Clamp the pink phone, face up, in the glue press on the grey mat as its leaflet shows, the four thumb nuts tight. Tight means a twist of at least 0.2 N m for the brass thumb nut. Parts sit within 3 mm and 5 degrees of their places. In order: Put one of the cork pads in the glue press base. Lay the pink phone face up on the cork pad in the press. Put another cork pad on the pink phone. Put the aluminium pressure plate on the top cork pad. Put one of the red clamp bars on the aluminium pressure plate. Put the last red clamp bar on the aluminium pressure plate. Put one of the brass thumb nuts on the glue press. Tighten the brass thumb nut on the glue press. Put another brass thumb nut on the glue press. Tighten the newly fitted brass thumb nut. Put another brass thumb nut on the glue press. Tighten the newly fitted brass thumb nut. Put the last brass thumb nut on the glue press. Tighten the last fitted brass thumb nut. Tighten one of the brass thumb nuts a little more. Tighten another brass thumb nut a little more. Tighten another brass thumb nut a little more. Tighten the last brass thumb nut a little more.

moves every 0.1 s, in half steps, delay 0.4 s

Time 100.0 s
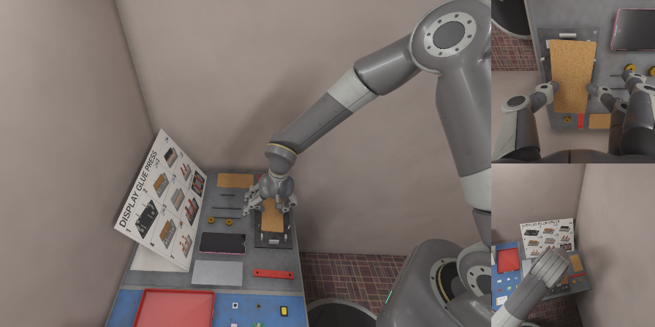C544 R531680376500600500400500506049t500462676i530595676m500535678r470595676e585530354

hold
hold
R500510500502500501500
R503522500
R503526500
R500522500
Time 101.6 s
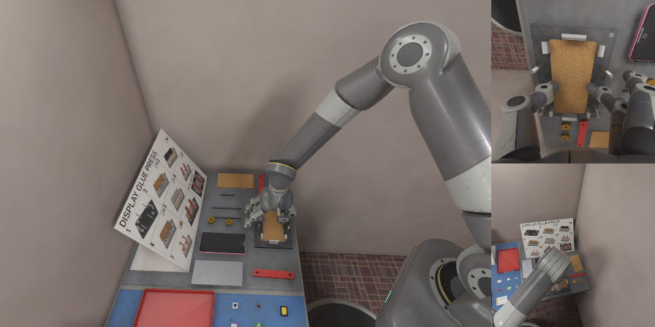C544 R533694376500600500400500503049t500462676i530599674m500535678r470599674e579539358

Rt500499500
hold
hold
R500474500t500497500m500503500
R497446498502498501500
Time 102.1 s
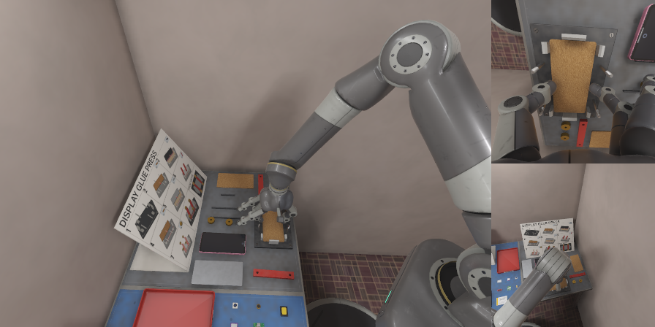C544 R532694376500600500400500502061t500457676i530623659m500541678r470623659e579539358

R483428489504482501500t500498500
R465428480508464499500m500501500
R445452473512448501500e494474468
R437482464513436503500
R435496463514432505500
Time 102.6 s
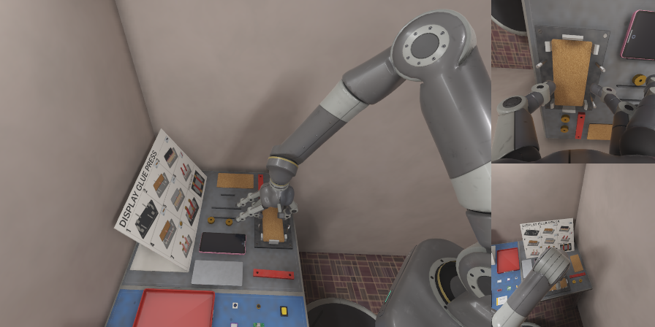C544 R532686375499600501400499500065t500455676i530624657m500543678r470624657e581535356

R434496464514432508500
R434494464513432510500
R434494464511432511500
R436496466509432512500
R437498467507434513500
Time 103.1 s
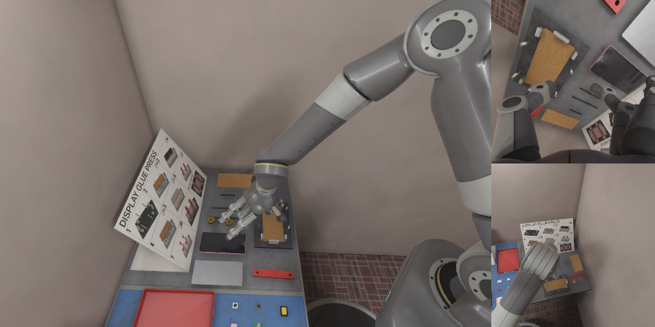C544 R516677367492599511415499447065t500455676i530624657m500543678r470624657e578528348

R438500470506434515500
R441506472503438515500
R456530479501456511500
R474552488500474507500
R486550495499488504500
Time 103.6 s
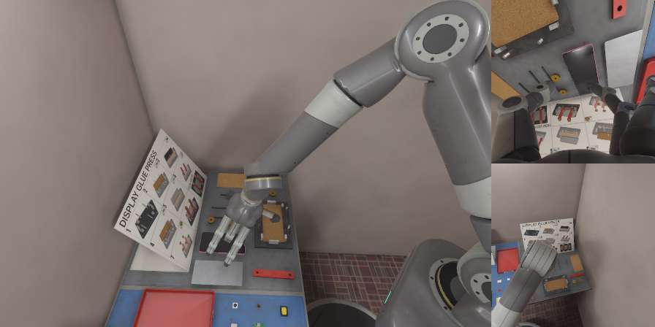C544 R497676357474596509466500406065t500455676i530625657m500543678r470624657e574530347

R497536500
R502518501
hold
hold
hold
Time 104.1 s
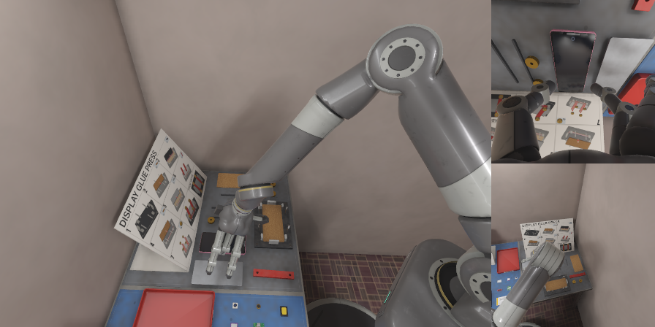C544 R488686353466594501496500400065t500455676i530625657m500543678r470625657e570540355

R501512498e492506501
R501524498500498500500
R500526500
R502522501
R501516498
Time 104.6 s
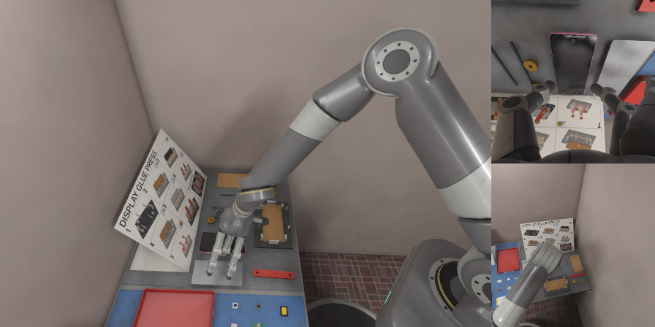C544 R489688353466594501495500400065t500455676i530625657m500543678r470625657e568541354

R500512500
hold
hold
hold
Rt500504500m500496500
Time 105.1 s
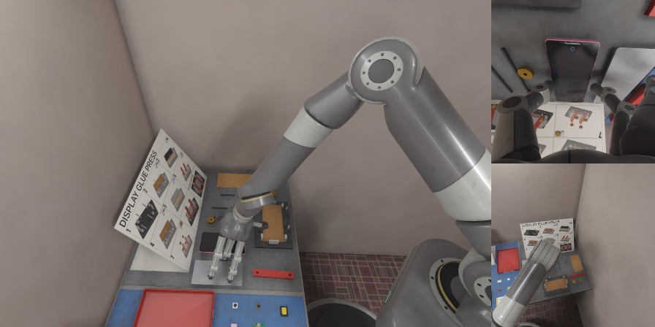C544 R489694353466594501496500400065t500455676i530625657m500543678r470625657e564544353

Rt500512500m500488500
hold
Rt500502500i500500501m500498500r500500501
Rt500505499i500497503m500493498r500497503
Rt500510497i500493506m500485496r500493506
Rt500514497i500493506m500480495r500493506
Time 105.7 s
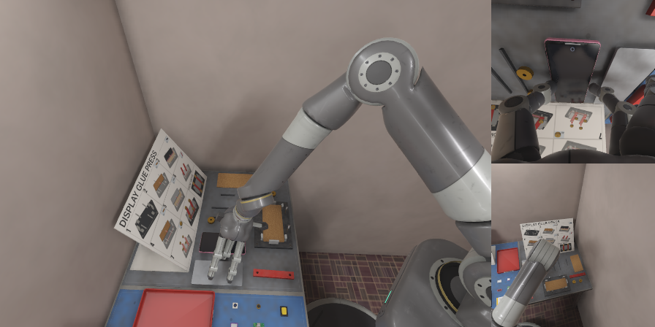C544 R489694353466594501496500400053t500460676i530625657m500537678r470625657e563544353

Ri500492506r500492506
Ri500492506r500492506
Ri500492506r500492506
Ri500492505r500492505
Ri500492505r500492505
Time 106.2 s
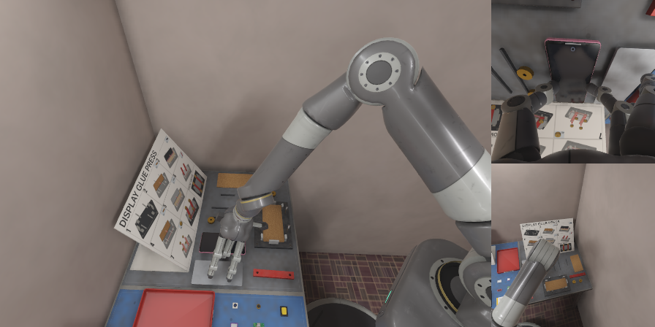C544 R489694353466594501496500400049t500462676i530619662m500535678r470619662e563544353

Ri500492505r500492505
R500496500i500492505r500492505
R500478500i500492504r500492504
R503452502502502501500
R514428505502514501500
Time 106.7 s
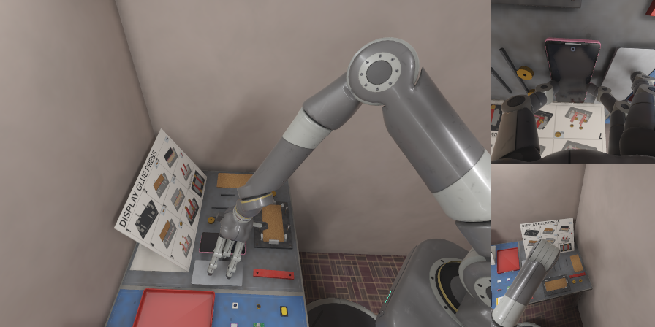C544 R489694353466594501496500400049t500462676i530607670m500535678r470607670e563544353

R524420511500526500500i500496502r500496501
R536446515500536497500
R547480521500546497500
R546494523500548500500
R543494520500546500500e462468415
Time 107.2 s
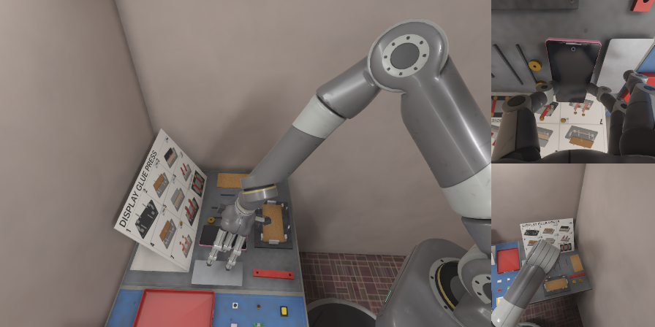C544 R490682354465594504489500401049t500463676i530597675m500535678r470597675e569537351

R545494520501546498500e464478422
R548496522501548498500e479486446
R547496524501550498500e502490484
R553498526501554498500e513494503
R556496528500558500500e512494501
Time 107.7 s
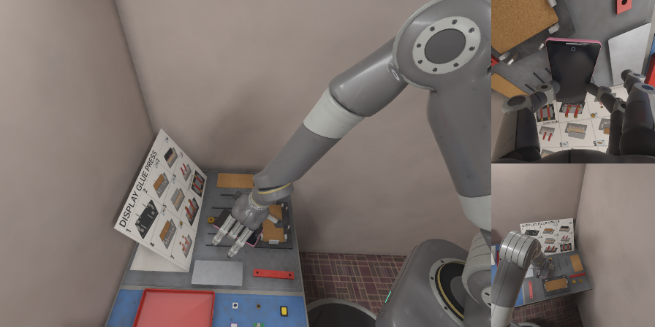C544 R503677360471594517449500414049t500463676i530594677m500535678r470594676e566525333

R558496527500560500500e509494502
R555496527501558498500e506496499
R555498527501556498500e501500498
R552500525501554498500
R543516520501544498500
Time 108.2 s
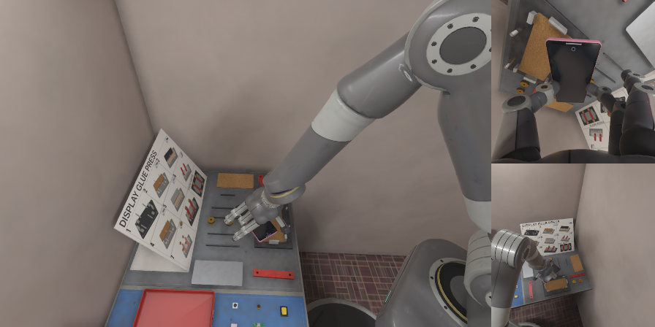C544 R517676367483594529413499451049t500463676i530594677m500535678r470594676e565521326

R531536516500530500500
R515540509500516500500
R505532504
R501520498
R501506498500500500500
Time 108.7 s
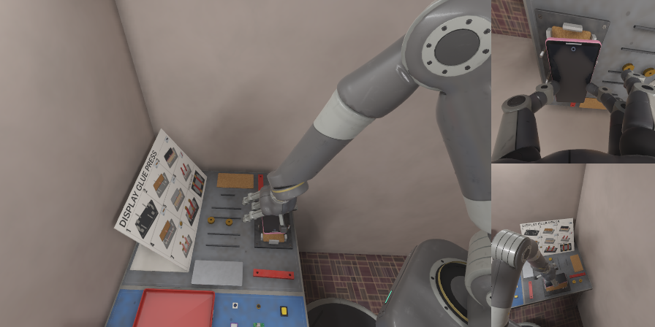C544 R531678374499594534400500498049t500463676i530594677m500535678r470594676e565522327

hold
R500498500
hold
R500506500
R501516498
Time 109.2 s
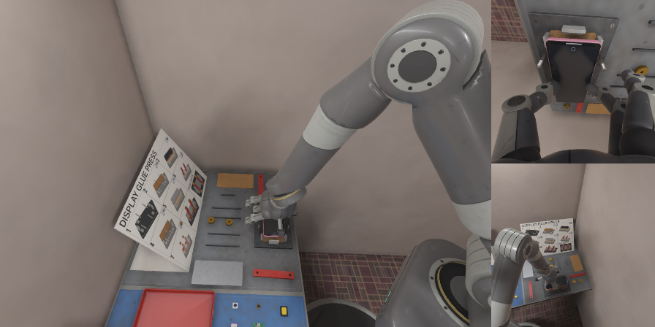C544 R532684375501594534400500503049t500463676i530594677m500535678r470594676e559527329

R501522498
R500520500
R500516500
R502514501
R500510500
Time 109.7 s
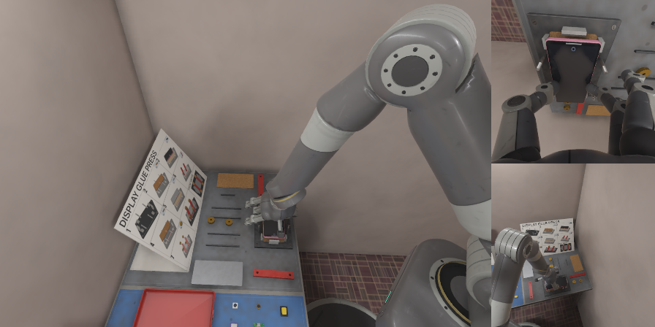C544 R532687375501594534400500503049t500463676i530594677m500535678r470594676e557528329

R500510500
R500506500t500511498i500505497m500483496r500505498
Rt500503499i500516491m500494498r500514493
Rt500495500i500521488m500504500r500521488
Rt500493500i500521486m500507500r500518489
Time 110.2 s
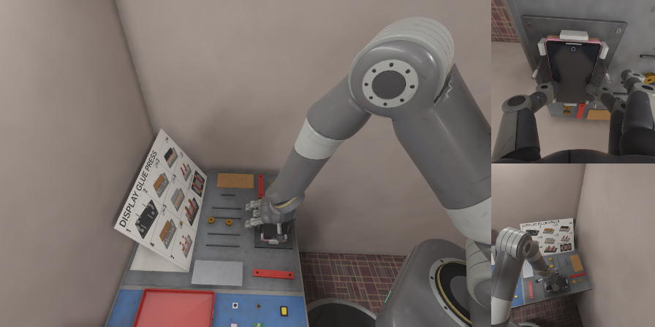C544 R532691375501594534400500503049t500463676i530594677m500535678r470594676e553532329

Rt500493500i500517488m500508500r500515490
Rt500496500m500505500r500510492
Ri500506495r500508493
Rr500505496
hold
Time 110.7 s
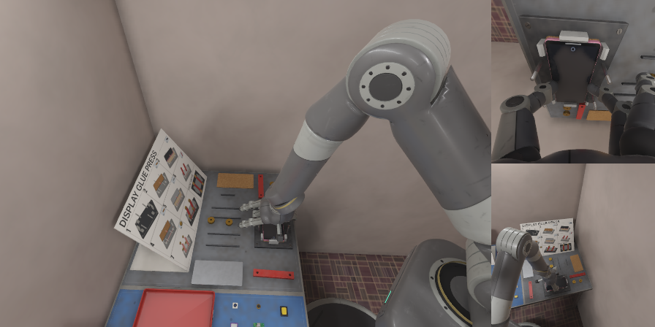C544 R532692375501594534400500502057t500459676i530616664m500539678r470615665e552533329

hold
R500474500t500498500m500502500
R496450505500496500500
R488444519498484499500
R479450537495470496500
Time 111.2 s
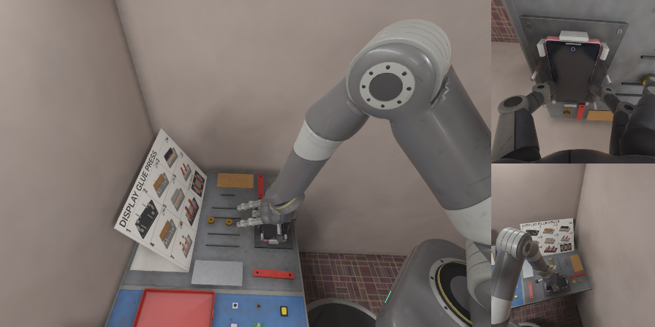C544 R532692375501594534400500502062t500456676i530625657m500542678r470625656e552533329

R471460548495462496500
R466478554495456496500
R462490556494452495500
R461496561495450494500
R462498562496448495500
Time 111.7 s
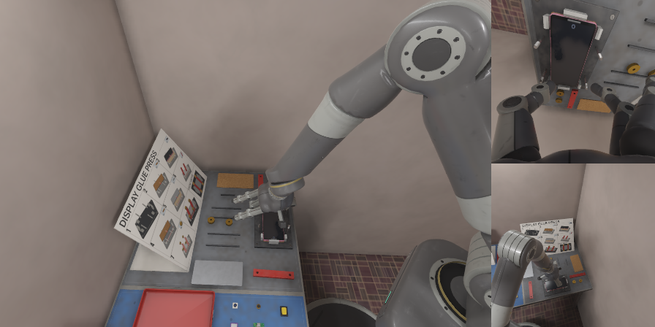C544 R529679380497594533401502486065t500455676i530625657m500544678r470625657e564525332

R462498559498448496500e554542577
R461496561498448496500
R460496565499448494500
R457496565499446494500
R454496563500444493500
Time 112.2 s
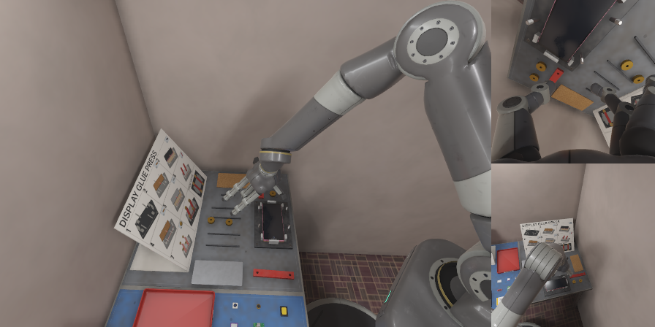C544 R518677396489596525418506443065t500455676i530625657m500544678r470625657e577531350

R456498567502444494500
R455504569502442494500
R453512567503442492500
R464530553504454495500
R477554530504474498500
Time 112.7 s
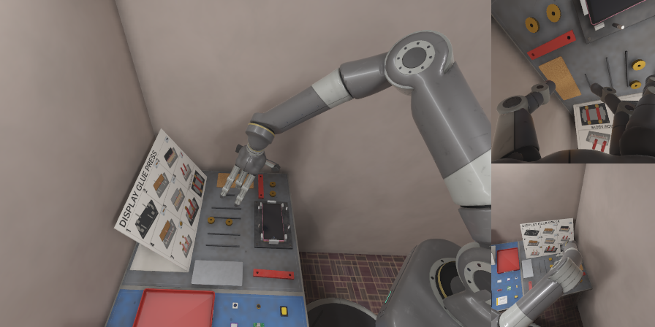C544 R506676413485597517458509410065t500455676i530625657m500544678r470625657e587546367

R490558513503488500500
R498544503
R502524501
hold
R498500499502500501500
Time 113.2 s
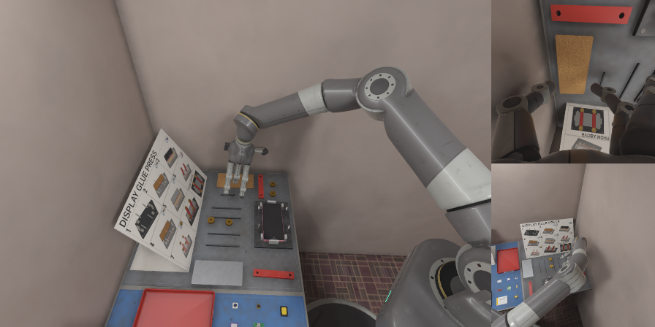C544 R497685427484598511497511401065t500455676i530625657m500544678r470625657e583566376

hold
Rt500501500m500499500
R501508498m500498500
R501522498503500500500t500505499i500496504m500493499r500497502
R500528500t500501500i500500501m500498500r500499500
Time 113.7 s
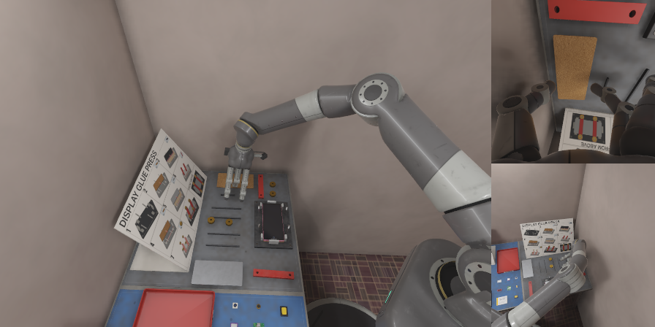C544 R497689427483598512497512401065t500455676i530625657m500544678r470625657e581570377

R500524500t500505500i500497502m500494500r500499501
R502518501t500500501i500501499m500500501r500502498
R500514500t500503500i500501499m500495500r500499501
R500508500t500499500i500505496m500502500r500500499
R500502500i500505496r500505496
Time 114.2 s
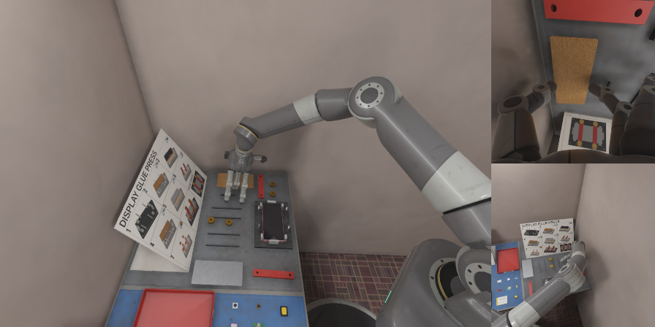C544 R497694427483598513497513401059t500457675i530623658m500540678r470622658e580572377

Rt500505500i500503497m500495500r500505495
Rt500505500m500496500
Rr500503497
Rt500505500m500495500
Rt500501500m500499500
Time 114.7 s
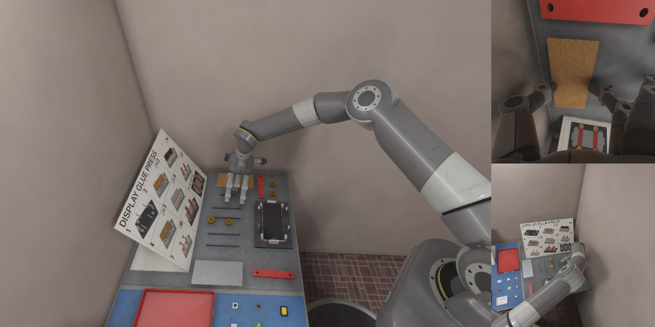C544 R497696427483598513497513401057t500458676i530624658m500538678r470621660e580574377

Rt500504499i500502498m500494499r500502498
Rt500506499i500497503m500491498r500497502
Ri500493505r500494505
Ri500492506r500493505
Ri500492506r500495503
Ri500492505r500496503
R500496500i500492505r500493504
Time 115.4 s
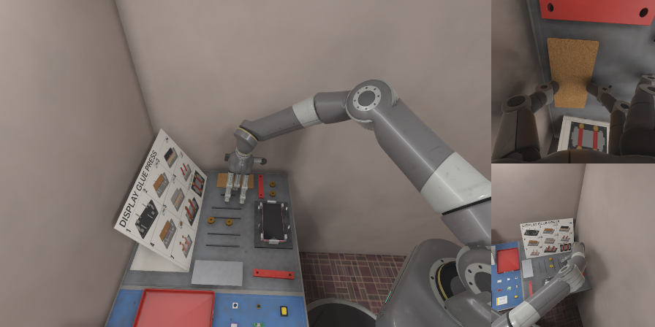C544 R497696427483598513497513401049t500462676i530620661m500535678r470618663e580574377

R500474500e513486500
R501450498502502501500i500492505r500496502
R511426486500512500500i500493504r500495502
R520418467497526500500r500495503
R533444450496542502500r500494503
